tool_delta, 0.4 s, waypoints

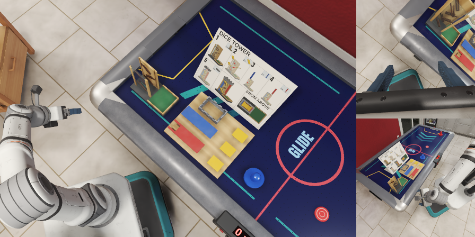R -418 1030 357, 30 87 38, 94 -33 1, 88. Base. Camera 2103, 0 95 31, 100 0 0

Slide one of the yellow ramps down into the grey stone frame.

R502573568481492538493 B500500500
